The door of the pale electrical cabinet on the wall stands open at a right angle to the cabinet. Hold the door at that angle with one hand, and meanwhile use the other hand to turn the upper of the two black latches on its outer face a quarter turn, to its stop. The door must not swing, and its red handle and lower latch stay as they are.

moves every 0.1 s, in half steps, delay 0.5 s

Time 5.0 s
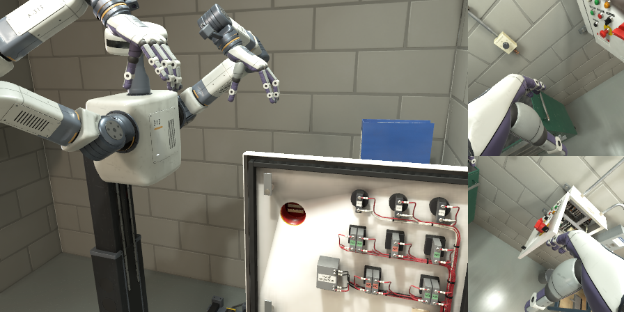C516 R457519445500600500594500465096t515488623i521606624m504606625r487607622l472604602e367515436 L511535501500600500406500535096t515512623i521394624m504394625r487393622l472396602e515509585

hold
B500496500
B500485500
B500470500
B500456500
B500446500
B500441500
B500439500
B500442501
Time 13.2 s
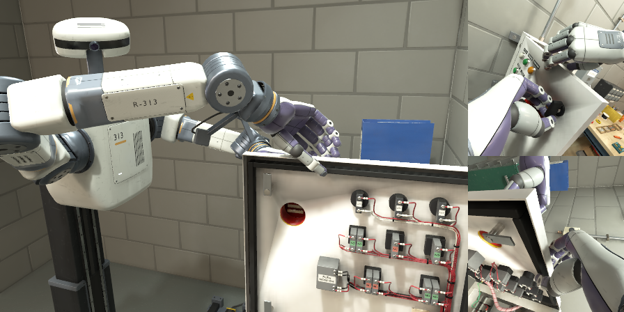C516 R536551402566571475535500594016t515531624i521562625m504563625r487560622l472560609e418523379 L518566417473533410409521535004t515465624i524444625m506448625r490460566l479461559e513581547

Rr501495498 L507494496485500460500t504459475r500500497l500500498e435632460
L510494497485498460500i502522489m499514491r500499497l500500498e420634455
L513492500482498459500t501459476i499523489m500508495l500500498e429598461
L513490500481498458500m500504498r500499497l500499498e443566472
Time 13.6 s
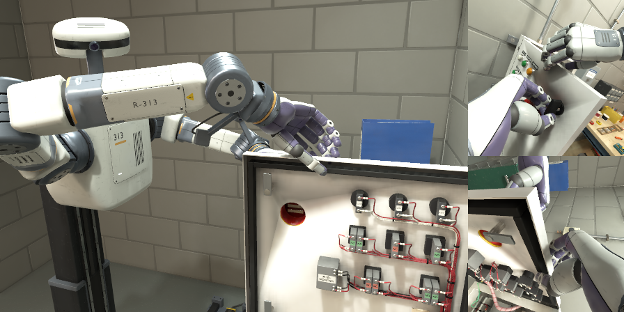C516 R536551402567570475535500594014t516532624i524561625m504562625r488559621l472559609e418523379 L517566417476533409411530534000t517462624i519444625m507449624r490460562l479461556e512584548

L512488500481498458500t499459475m500501499e460544481
L507488501481498458500t500458475m501497502r500499498l500499499e475528488
L503488501481498458500e485518494
L500490500481500458500e492508498
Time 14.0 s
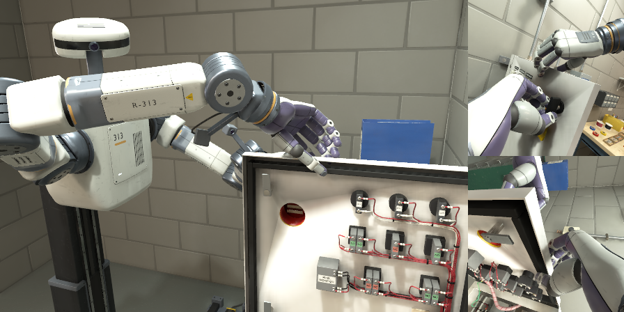C516 R536551401566570475535500593014t516532624i525561625m505562625r488559621l472559609e418523379 L518567416483530406422554531000t520462624i521444625m505457620r490459559l479460553e500607541

L500488500483500457500t500459475m500500501r499498499l500499499e498500501
L498488501484500459500
L498488501482500459500
L498490501482502459500e524474507
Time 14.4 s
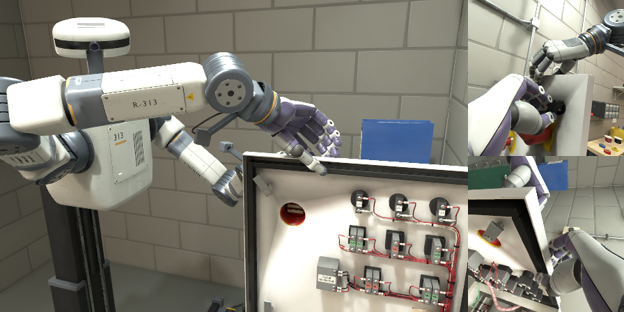C516 R536551401566570475535500594014t516532624i525561625m505562625r488559621l472559609e418523379 L520566416491523403439576523000t518461624i524444625m505456620r490458557l478459552e494613539

L496490502483502457500e533464510
L496490502484500459500t499459475i494523488m500499501e537456509
Rt505540479i495476490 L494490501484500459500e535452506
L494490501484500459500e535448501
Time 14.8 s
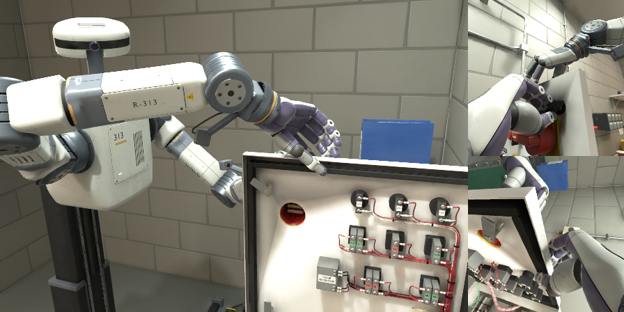C516 R536551401566570475535500594014t516532624i525561625m505562625r488559621l472559609e418523379 L520565416496515401461591515000t518461624i524444625m505456620r489457556l478458551e494613539

L494492501484502459500e533446498
Ri504479491 L494494501484502459500e526454493
L492494502484500459500
L492494502484500459500t499460475i494524487m500498501e515460482
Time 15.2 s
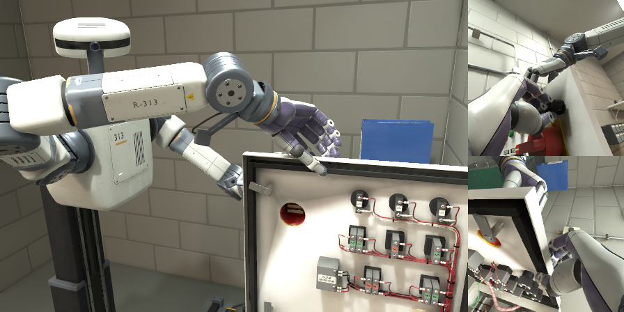C516 R536551401566571475535500594014t516532624i522561625m505562625r488559621l472559609e417523379 L520564416499505400487599505000t517460624i525444625m505456621r489457556l478458551e500606541

Rt504540479i501477490r500496499 L491492500486502462500e515458482
L492490502489502467500
L490490503492500477500i495526486m501497502
L490490503495500487500
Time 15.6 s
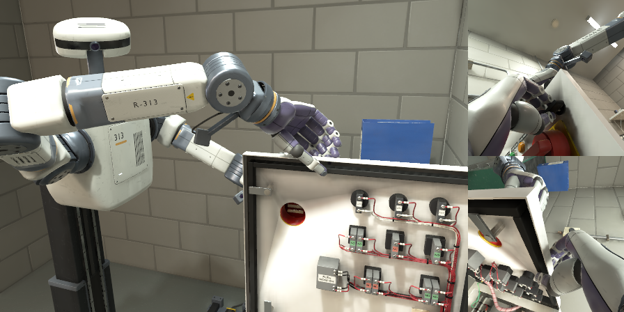C516 R536551402566570475535500594014t517532624i519561625m505562625r488559621l472559609e417523379 L521564416499495400513599495000t517460624i525443625m505456621r489457556l478458551e505598540

Ri493476489r501495498
Lt496459475m500496502
hold
R498502501i498477490 Lt499469484i496521490m500498501
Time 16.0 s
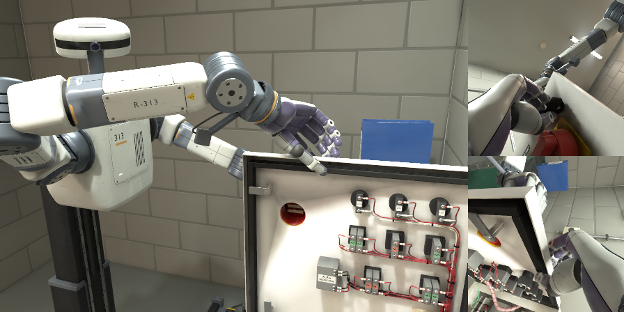C516 R536551401566571475535500594014t517532624i527561625m505562625r488559621l472559609e417523379 L521563416497488401533594488000t518460624i523442626m505456621r489457556l478458551e507592537

L490490503502502504500t498488496i499507498m500501500
L491492505503502510500t500501500i500499500m500501499
L491492505506502515500t500502500i500496500m500499499
Rt503531487i499482493m500491497r500496499 L496496505506502519500t500502499i500494500m500496499
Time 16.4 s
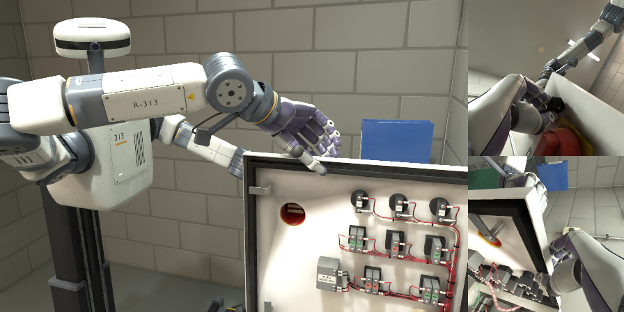C516 R536551402566571475535500594014t516532624i521561625m504562625r488559621l472559609e417523379 L521563416497488401534593487000t519461624i524442626m506453623r489457556l478458551e507592537

Rt501511497i500494498m500497499r500499500 L499498510507500521500t498506499i500491500m501483501r500502504l501502504
Rt500499500i500501500m500501500r500501500l500501500 L505502518509500520500t497504498i500496500m501480502r500501503l500501503
Rt500497500i500503500m500503500r500504500l500504500 L512502530507500517500t496504499m500487503r500502507l501502506
Rt500495500i500505500m500505500r500506500l500506500 L519504542506500515500t498505500i500496500m500492502r500501504l500501503
